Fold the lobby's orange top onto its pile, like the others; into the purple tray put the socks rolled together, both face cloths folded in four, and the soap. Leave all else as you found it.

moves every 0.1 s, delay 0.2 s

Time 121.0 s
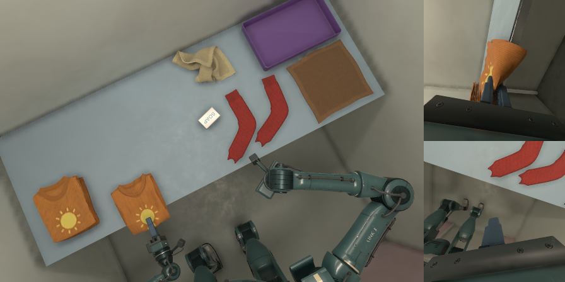C583 R547764250500600500555500584000e621711240 L438813213456517588507599485007e411763126

L498483503492500496500
L498481504490500495500
L497479505489500494500
L496479506489500494500
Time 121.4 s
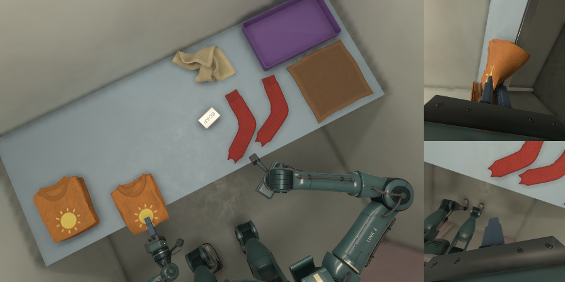C583 R547764250500600500555500584000e621711240 L437808214456527586513596476007e408758125

L496480507489500494500
L496480508489500494500e490481508
L496480509489500495500
L495481509488500495500
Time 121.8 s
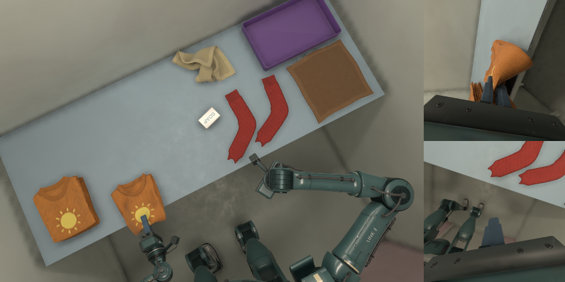C583 R547764250500600500555500584000e621711240 L435799217460545580521589460007e403750127

L495481509488500494500
L495480510489500494500
L494479511489500494500
L493478511488500494500
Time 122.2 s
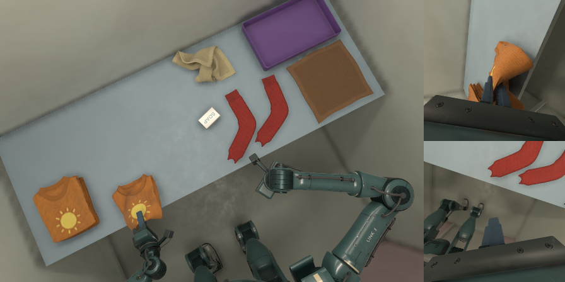C583 R547764250500600500555500584000e621711240 L433790221464561571528579446007e400742131

L493478512488500494500
L493478513489500494500
L492477514489499495500
L492476514489499495500
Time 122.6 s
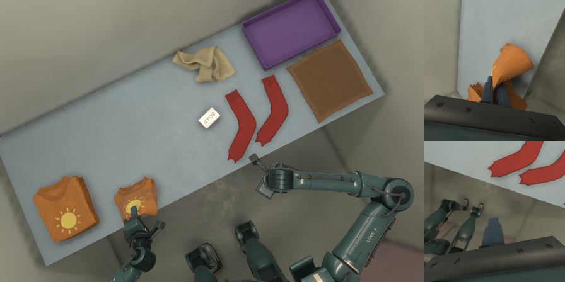C583 R547764250500600500555500584000e621711240 L430780226470575559534566433007e398735137

L492475514489500494500
L490474514490500495500
L488473513491500496500e501482517
L486474512493500496500
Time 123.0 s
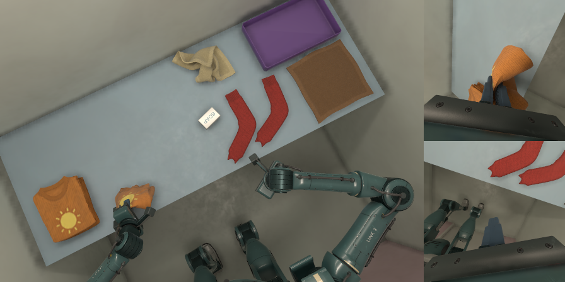C583 R547764250500600500555500584000e621711240 L427769232477586546539552424007e398729146

L484475510494500497500
L484478509495500497500
L486482507496500498500
L490488504497500499500
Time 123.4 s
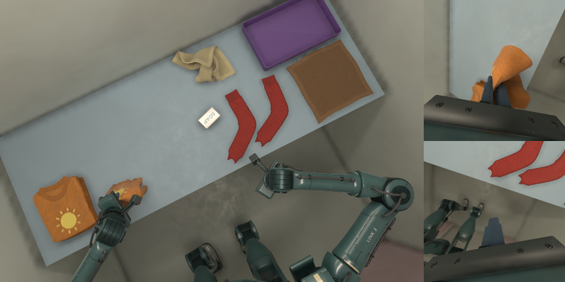C583 R547764250500600500555500584000e621711240 L421758237482591537541541419007e399723151

L495493502
hold
hold
hold
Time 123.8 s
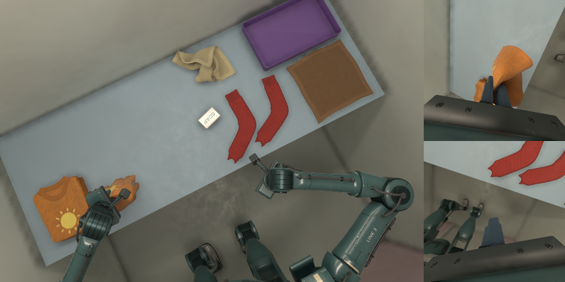C583 R547764250500600500555500584000e621711240 L417754239483593534542538417007e399721152

hold
hold
hold
hold
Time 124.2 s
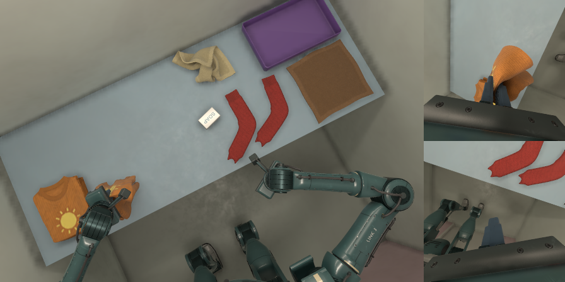C583 R547764250500600500555500584000e621711240 L417754239483593534542538417007e399721152

hold
hold
hold
hold
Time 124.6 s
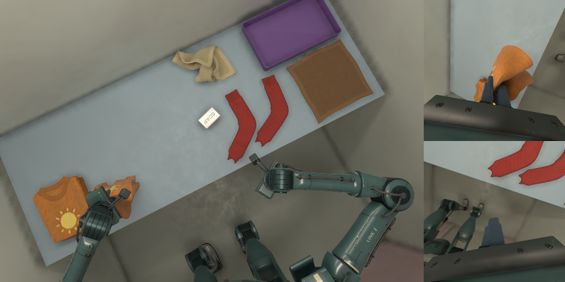C583 R547764250500600500555500584000e621711240 L417754239483593534542538417007e399721152

hold
hold
hold
hold
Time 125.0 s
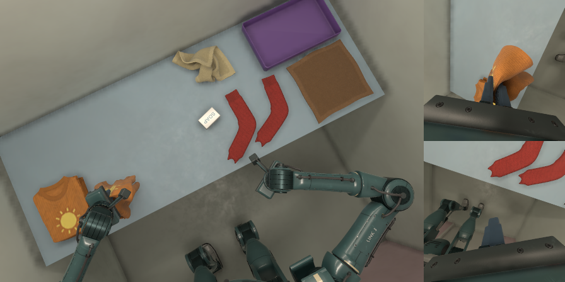C583 R547764250500600500555500584000e621711240 L417754239483593534542538417007e399721152

hold
hold
hold
hold
